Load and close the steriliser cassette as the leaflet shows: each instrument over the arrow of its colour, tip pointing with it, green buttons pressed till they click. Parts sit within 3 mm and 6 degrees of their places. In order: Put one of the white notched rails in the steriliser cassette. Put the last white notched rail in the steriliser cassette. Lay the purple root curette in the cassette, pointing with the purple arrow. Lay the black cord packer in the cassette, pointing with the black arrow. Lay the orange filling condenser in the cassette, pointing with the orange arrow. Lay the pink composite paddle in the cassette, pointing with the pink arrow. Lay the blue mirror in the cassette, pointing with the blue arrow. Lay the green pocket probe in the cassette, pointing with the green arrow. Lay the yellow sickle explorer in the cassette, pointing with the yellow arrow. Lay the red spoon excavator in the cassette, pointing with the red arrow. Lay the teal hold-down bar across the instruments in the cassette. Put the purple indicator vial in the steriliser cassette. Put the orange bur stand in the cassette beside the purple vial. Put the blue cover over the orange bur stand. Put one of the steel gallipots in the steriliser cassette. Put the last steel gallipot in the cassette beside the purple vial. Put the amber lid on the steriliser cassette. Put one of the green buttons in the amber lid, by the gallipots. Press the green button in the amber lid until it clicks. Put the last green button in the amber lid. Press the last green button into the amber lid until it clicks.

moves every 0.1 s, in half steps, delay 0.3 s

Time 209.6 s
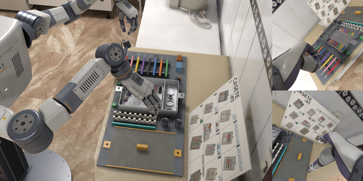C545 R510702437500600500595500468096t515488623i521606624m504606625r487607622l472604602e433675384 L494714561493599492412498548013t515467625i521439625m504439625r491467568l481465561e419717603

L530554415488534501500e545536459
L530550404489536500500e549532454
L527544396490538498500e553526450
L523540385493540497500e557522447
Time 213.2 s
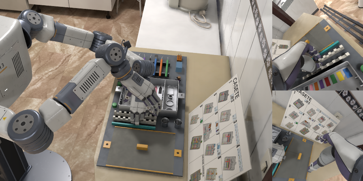C545 R510702437500600500595500468096t515488623i521606624m504606625r487607622l472604602e433675384 L505762470500600500512500599013t515467625i521439625m504439625r491467568l481465561e462727557

Lt501491499i500506498m500506497
Lt502490498i500506498m500506497
Lt502488497i500506498m500506497
Li500506498m501506497
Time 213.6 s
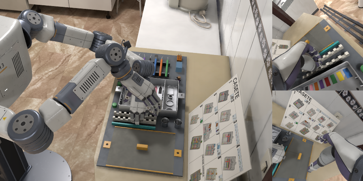C545 R510702437500600500595500468096t515488623i521606624m504606625r487607622l472604602e433675384 L505762470500600500512500599005t515463624i521442625m504443624r491467568l481465561e462727557

Lt501489496
hold
Lt500489496
hold
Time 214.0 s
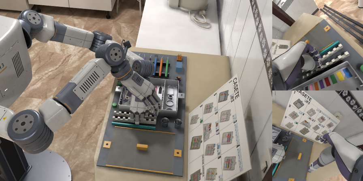C545 R510702437500600500595500468096t515488623i521606624m504606625r487607622l472604602e433675384 L505762470500600500512500599003t516462625i522443625m504444623r491467568l481465561e462727557

hold
R479500488 L500470500
R455500478 L502440505500502500500
R430500462 L509422528502504496500
R413500454 L517428556504504495500
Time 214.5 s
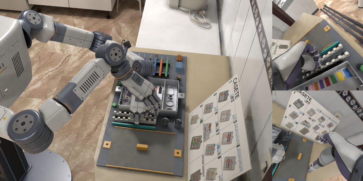C545 R510702437500600500595500468096t515488623i521606624m504606625r487607622l472604602e433675384 L505762470500600500512500599003t516462625i522443625m505444623r491467568l481465561e462727557

R406500451 L526452580503504493500
R403500452 L529478587503504493500
R403500452 L525498575502504495500
R402500449 L517504554502504496500
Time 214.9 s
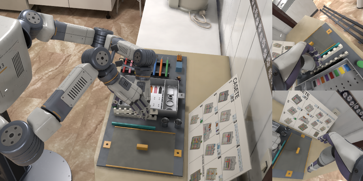C545 R498702431501600500595499468096t515488623i521606624m504606625r487607622l472604602e427676373 L507749476502600501514499599003t516462625i522443625m505445623r491467568l481465561e464722560

R401502447 L509504528
R401500447
R408500452 L499500502502500501500
R420500459
